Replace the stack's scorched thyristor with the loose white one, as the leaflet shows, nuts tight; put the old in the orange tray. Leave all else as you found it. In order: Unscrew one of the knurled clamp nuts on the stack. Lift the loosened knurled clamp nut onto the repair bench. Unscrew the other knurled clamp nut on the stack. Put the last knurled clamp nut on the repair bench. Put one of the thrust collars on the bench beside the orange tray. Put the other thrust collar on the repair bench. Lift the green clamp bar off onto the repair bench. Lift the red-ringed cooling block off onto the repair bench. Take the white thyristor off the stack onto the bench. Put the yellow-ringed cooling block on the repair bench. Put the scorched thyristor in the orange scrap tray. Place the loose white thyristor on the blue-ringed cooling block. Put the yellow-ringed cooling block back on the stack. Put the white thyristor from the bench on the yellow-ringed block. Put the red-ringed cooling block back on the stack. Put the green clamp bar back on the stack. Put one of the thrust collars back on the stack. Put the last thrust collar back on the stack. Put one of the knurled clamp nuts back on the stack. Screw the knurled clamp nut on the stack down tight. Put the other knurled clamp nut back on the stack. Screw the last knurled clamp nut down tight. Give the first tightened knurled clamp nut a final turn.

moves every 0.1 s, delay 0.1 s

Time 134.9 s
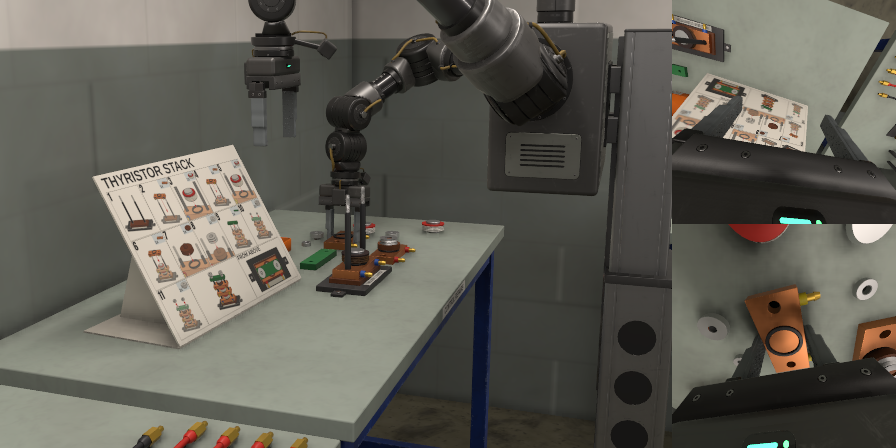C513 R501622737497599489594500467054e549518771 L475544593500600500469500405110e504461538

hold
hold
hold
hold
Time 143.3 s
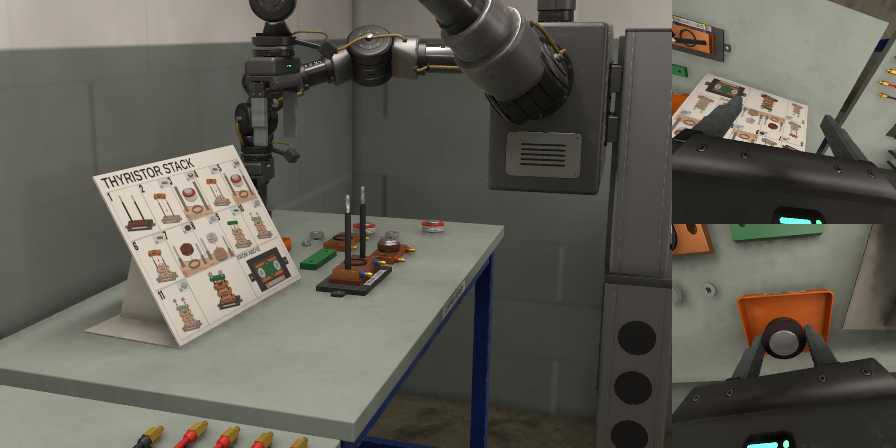C513 R456602711500600500482500402055e516515715 L475544593500600500469500405110e504461539

hold
hold
R500508500
R499518500
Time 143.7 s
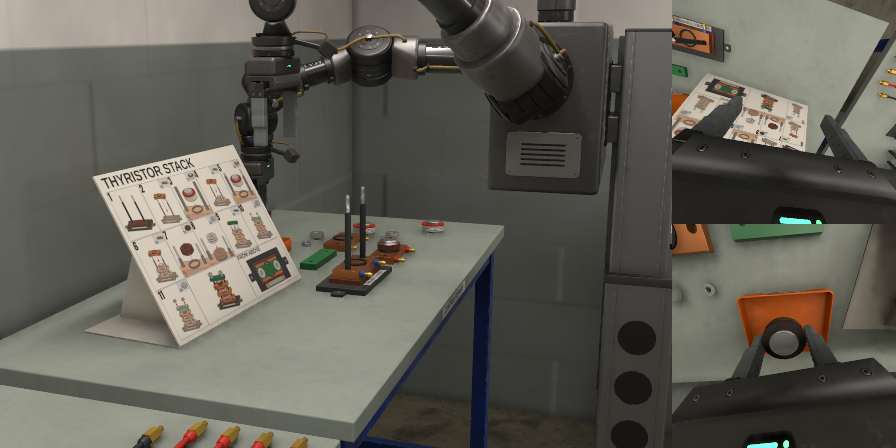C513 R455602711500600500482500402055e516515715 L475544593500600500469500405110e504461539

R499529500
R498533500
R499533501
R499527500
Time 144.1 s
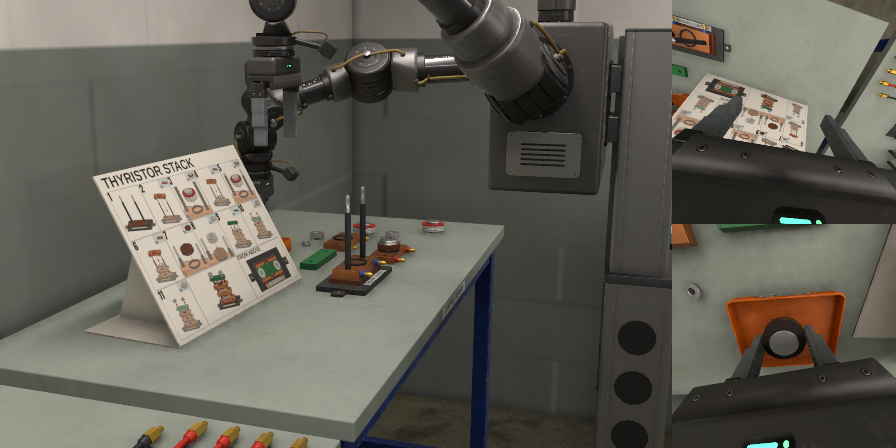C513 R455613711501600500482500402055e516523711 L475544593500600500469500405110e504461539

R500518500
R500511500501500501511
R500505500
R500502499
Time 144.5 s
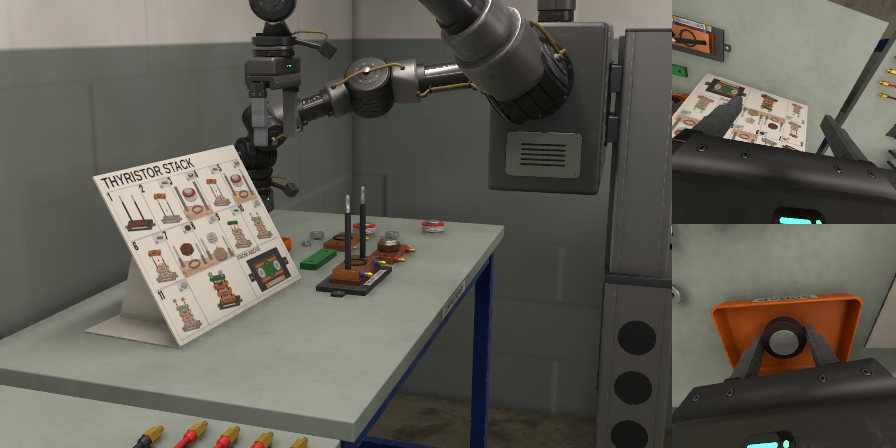C513 R455621711500600500482500402064e516531708 L475544593500600500469500405110e504461539

hold
hold
hold
R501491501
R501480501
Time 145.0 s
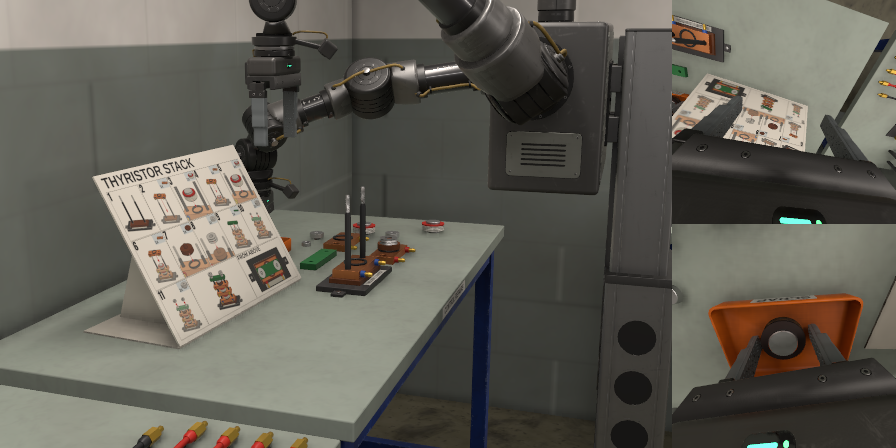C513 R455621711500600500482500402066e516531708 L475544593500600500469500405110e504461539

R501464502e500467516
R505456503499499500500e503458524
R517459510500497500500
R530470518500494500500
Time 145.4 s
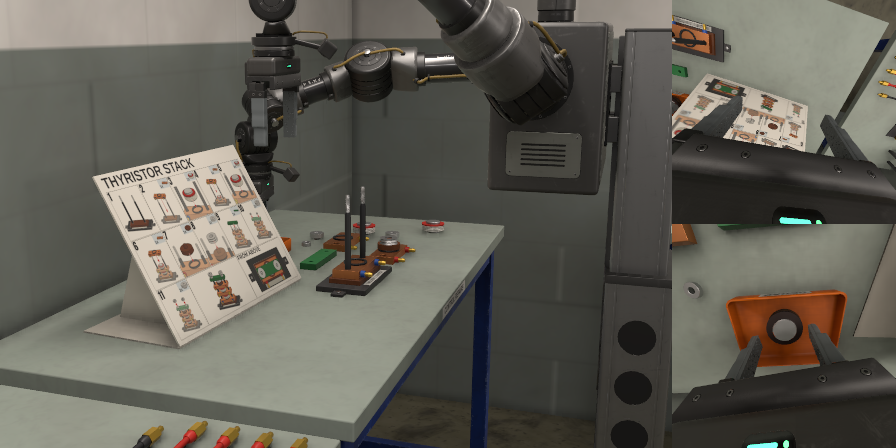C513 R455609711500600500483500402066e516520714 L475544593500600500469500405110e504461539

R542485525500492499500
R548494529499490499500
R553500530499489499500e533483562
R554500530499489500500
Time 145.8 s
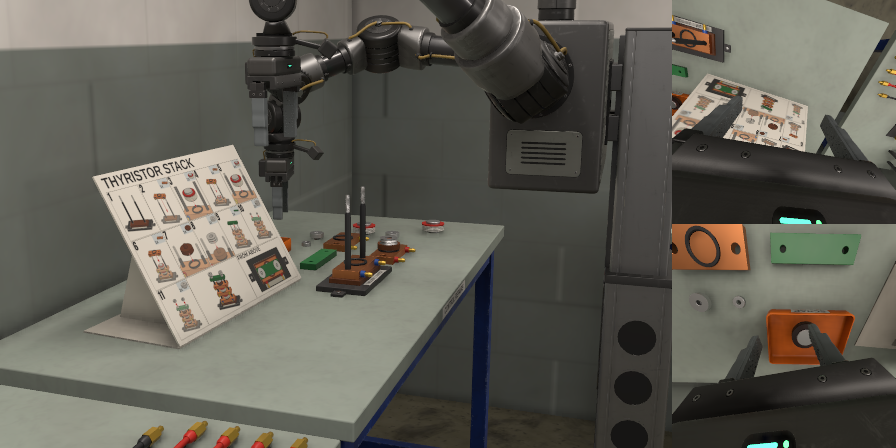C513 R469601720500600501492501400066e524508737 L475544593500600500469500405110e504461539

R554500530500490499500
R553500531500490499500
R552501531500489499500
R553501531500489499504e541492540
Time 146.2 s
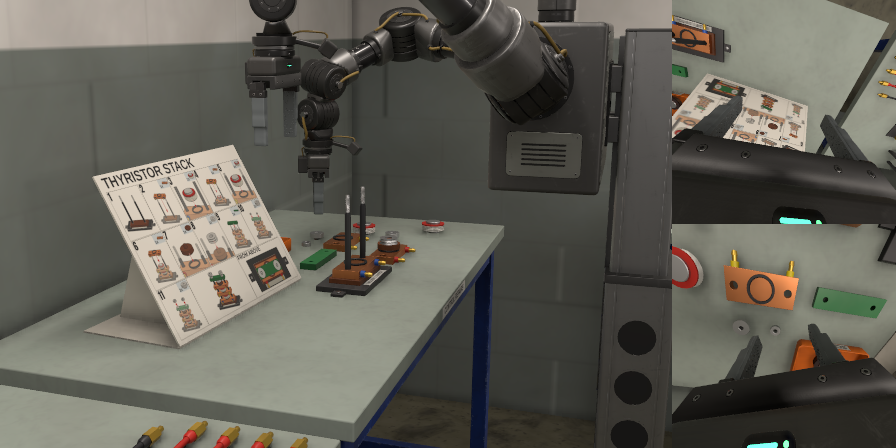C513 R490601731499600500507500400066e538503758 L475544593500600500469500405110e504461539

R553500530500489499500e542492536
R552500529500490499500e545500536
R552500530500490499500e549507536
R551500530500490500500
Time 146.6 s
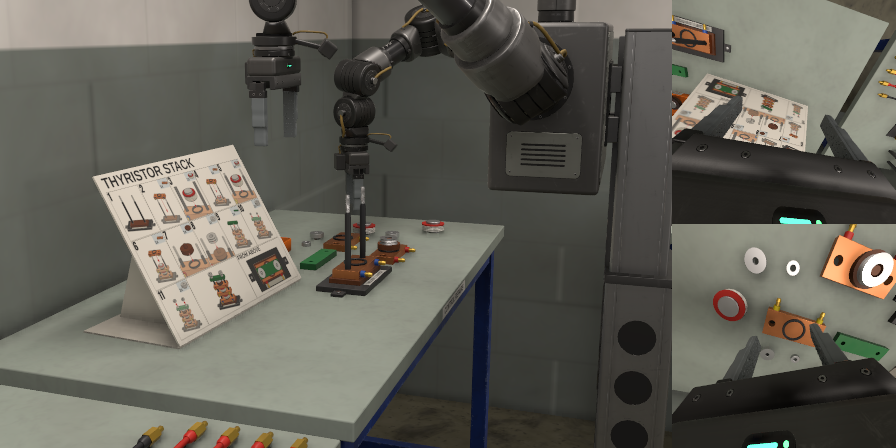C513 R511601744500600500522500402070e555502774 L475544593500600500469500405110e504461539

R552500531500489500500
R552500530500489499500
R552500530500490499500
R551500529500490499500
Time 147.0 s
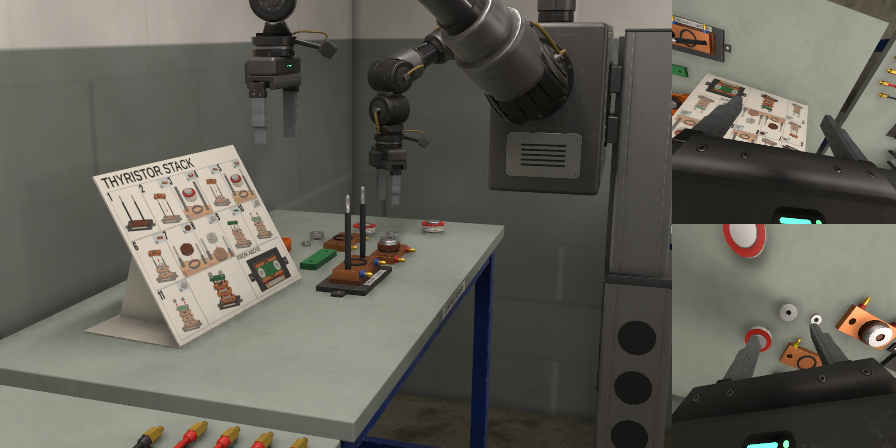C513 R531601756500600500536500407070e576504786 L475544593500600500469500405110e504461539

R551502529500490500500
R549505528500490500500
R539516523500492500500
R527525516500495499500
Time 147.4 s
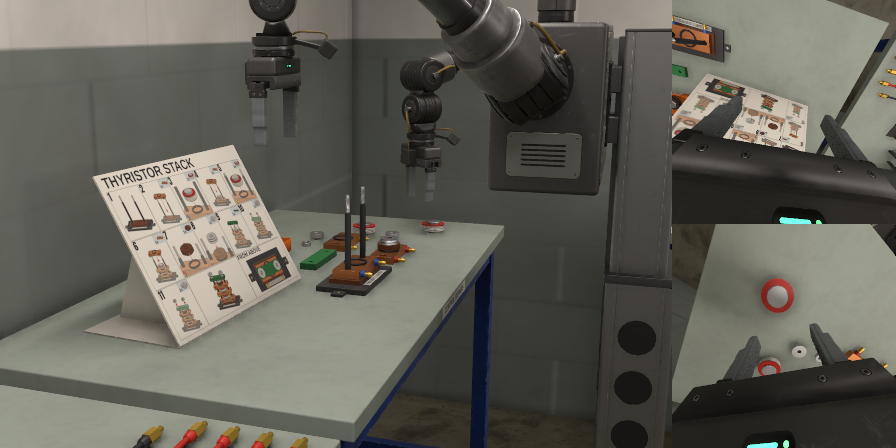C513 R551602767499600500548500412070e601509792 L475544593500600500469500405110e504461539

R513526508
R504519502501499499500e500513501
R500510500e499507501
hold
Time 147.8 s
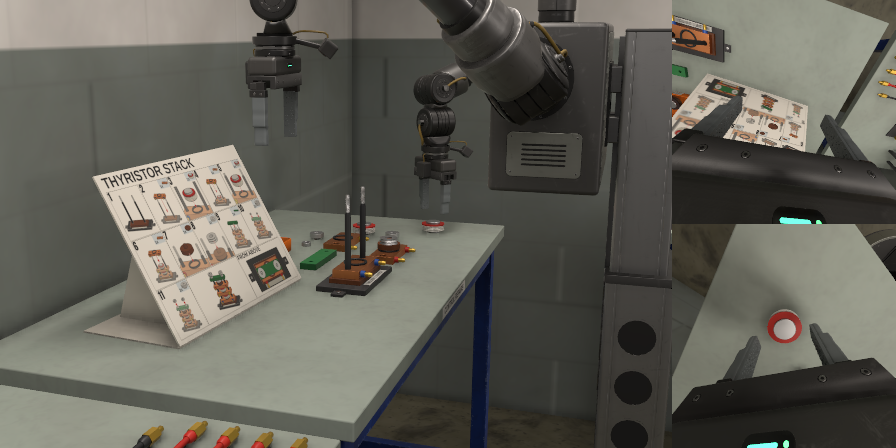C513 R558611772500600500552500415070e607515793 L475544593500600500469500405110e504461539

hold
hold
hold
hold
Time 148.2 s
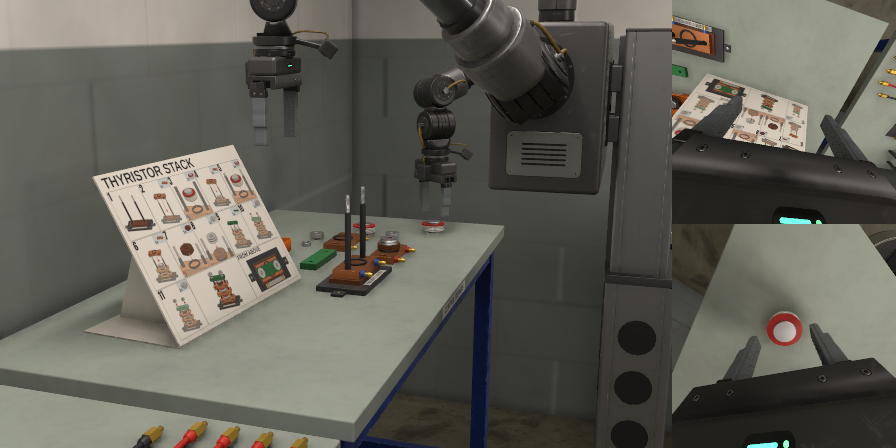C513 R558612772500600500553500415070e607516793 L475544593500600500469500405110e504461539

hold
R499500499
hold
hold
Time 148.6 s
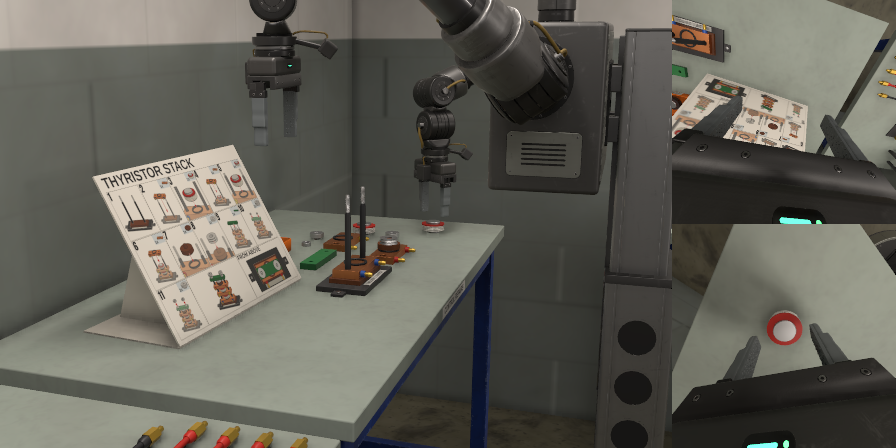C513 R558612771500600500553500415070e607516793 L475544593500600500469500405110e504461539

hold
R499504499
R499510499
R499516499e496512501
R499519499
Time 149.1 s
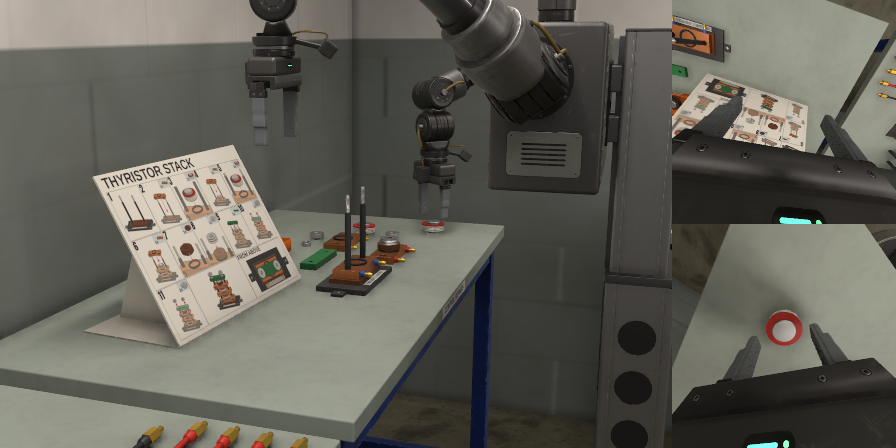C513 R557614771500600500553500415070e606516793 L475544593500600500469500405110e504461539

R500519499
R500515500
R501509500
hold
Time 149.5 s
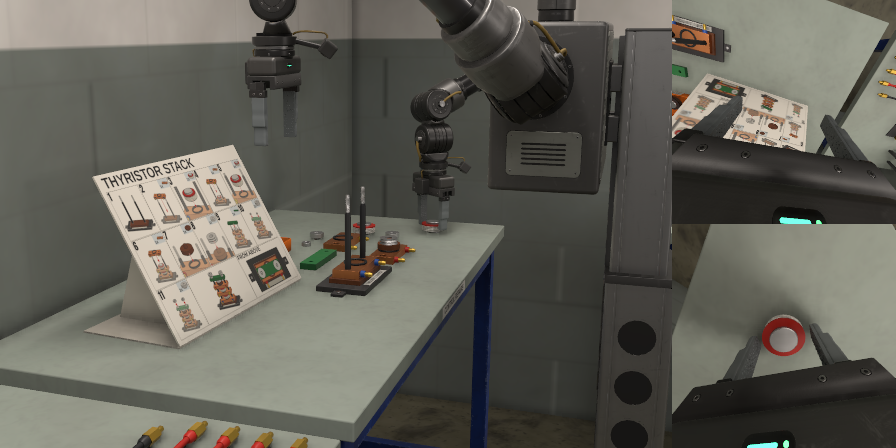C513 R557621771501600500553500415070e604521793 L475544593500600500469500405110e504461539

hold
R500499500500500501460
R500499500500500500460
R500500500500500500460
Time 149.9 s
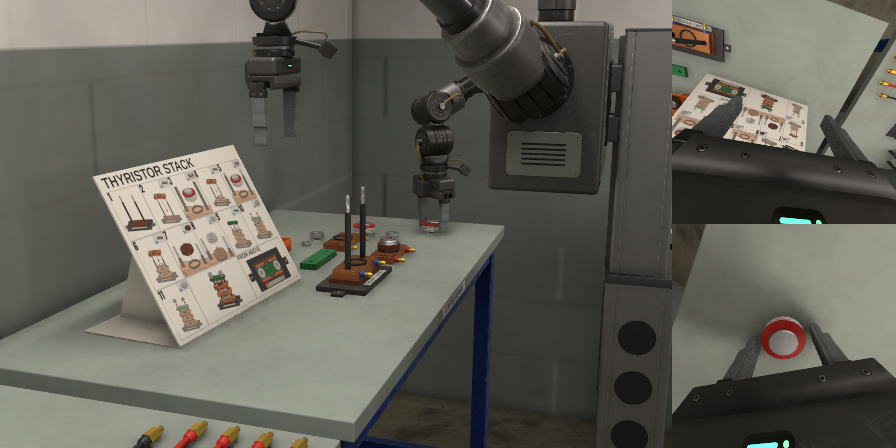C513 R557622771500600500553500415070e604521793 L475544593500600500469500405110e504461539

R499500500500500500460
R500500500500500500490
R500500500500500500490
R500500500500500500490
hold
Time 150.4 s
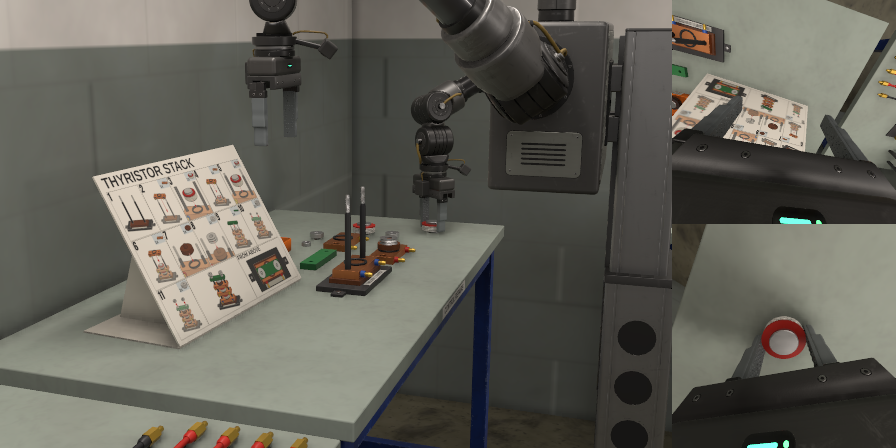C513 R557622771500600500553500415054e604521793 L475544593500600500469500405110e504461539

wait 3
R500491500
R500480500
R499464499
R499451497
R494447487
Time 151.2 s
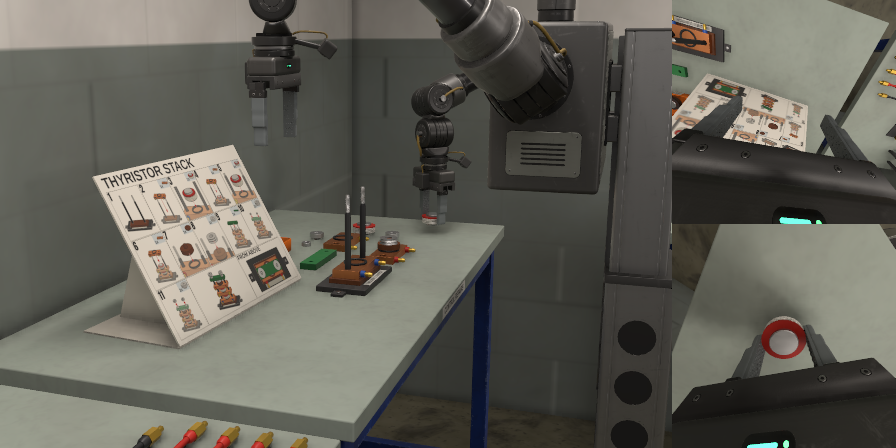C513 R557615771500600500553500415054e606519793 L475544593500600500469500405110e504461539

R489450476e487477499
R482461463e467471496
R478468455e456466493
R476473451e448467488
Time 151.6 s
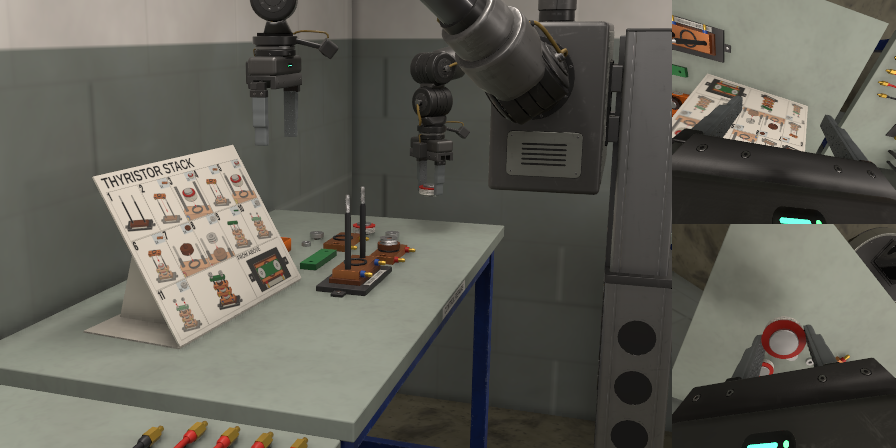C513 R553596763500600500552500415054e602510793 L475544593500600500469500405110e504461539

R477474450e448463483
R477474450e448461477
R478473450e450462473
R478473450e453467471
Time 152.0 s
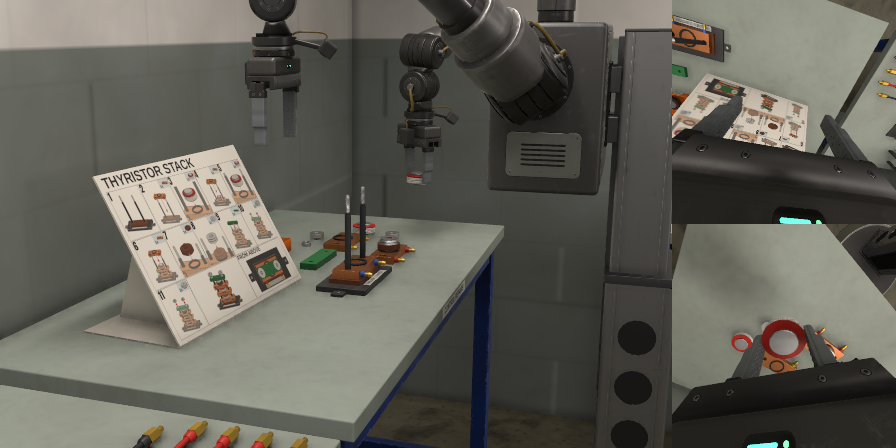C513 R544586744500600501553500415054e582496786 L475544593500600500469500405110e504461539

R477474450e455470468
R477474450e458471465
R476475450e461473462
R476477449e462476459
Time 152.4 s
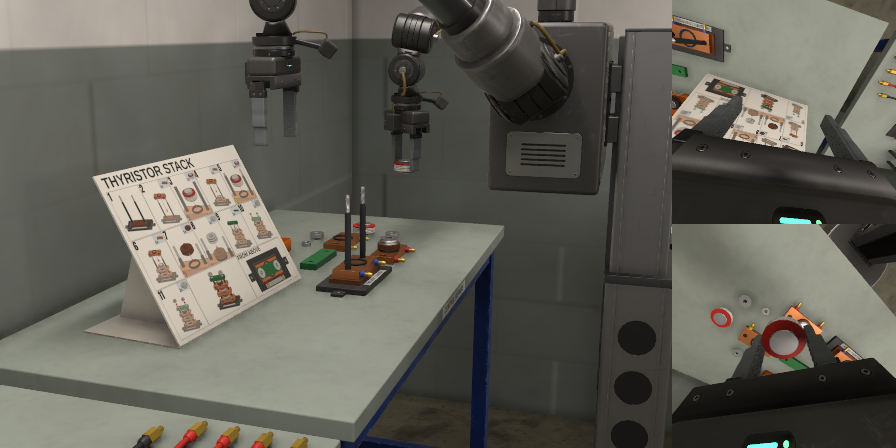C513 R536576725500600501552500415054e564484773 L475544593500600500469500405110e504461539

R476481448e464480458
R476486447e463485454
R475492446e464490453
R475496447e466495453
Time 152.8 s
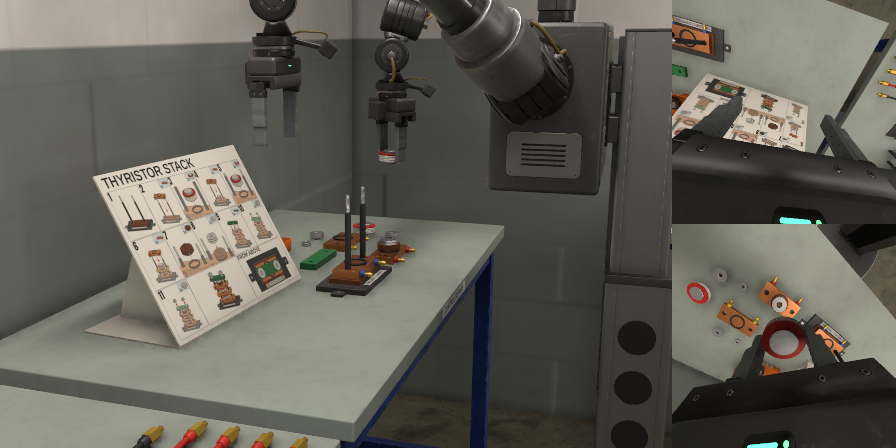C513 R526568704500600500553500415054e549476756 L475544593500600500469500405110e504461539

R475498447e468498452
R475499446e471499451
R476500446e474500449
R477501449e478503451
